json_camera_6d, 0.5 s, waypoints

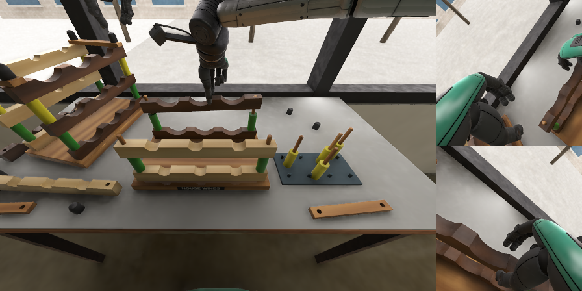R -27 -154 474, 2 71 71, 0 -71 71, 40, tips 15 19 125, 24 74 126, 7 75 126, -10 41 66, -22 39 60. L -227 -277 336, -1 70 71, -44 64 -63, 40, tips 15 -19 124, 23 -74 125, 6 -75 126, -10 -41 66, -22 -39 59. Base. Head 0 30. Camera 1185, 0 -70 -71
{"right": {"position": [-0.027, -0.154, 0.474], "rotation": [-1.000, 0.012, 0.010, -0.001, -0.707, 0.707], "gripper": 0.040, "thumb": [0.015, 0.019, 0.125], "index": [0.024, 0.074, 0.126], "middle": [0.007, 0.075, 0.126], "ring": [-0.010, 0.041, 0.066], "little": [-0.022, 0.039, 0.060]}, "left": {"position": [-0.227, -0.277, 0.336], "rotation": [0.900, 0.314, -0.301, -0.435, 0.641, -0.632], "gripper": 0.040, "thumb": [0.015, -0.019, 0.124], "index": [0.023, -0.074, 0.125], "middle": [0.006, -0.075, 0.126], "ring": [-0.010, -0.041, 0.066], "little": [-0.022, -0.039, 0.059]}, "base": [0.000, 0.000, 0.000], "head": [-0.003, 0.532]}

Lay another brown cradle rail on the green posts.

{"right": {"position": [0.046, -0.183, 0.483], "rotation": [-1.000, 0.005, 0.003, -0.001, -0.713, 0.701], "gripper": 0.040, "thumb": [0.015, 0.019, 0.125], "index": [0.024, 0.074, 0.126], "middle": [0.007, 0.075, 0.126], "ring": [-0.010, 0.041, 0.065], "little": [-0.021, 0.039, 0.060]}, "left": {"position": [-0.227, -0.277, 0.336], "rotation": [0.900, 0.315, -0.301, -0.435, 0.641, -0.632], "gripper": 0.040, "thumb": [0.015, -0.019, 0.124], "index": [0.023, -0.074, 0.125], "middle": [0.006, -0.075, 0.126], "ring": [-0.010, -0.041, 0.066], "little": [-0.021, -0.040, 0.059]}, "base": [0.000, 0.000, 0.000], "head": [-0.004, 0.531]}
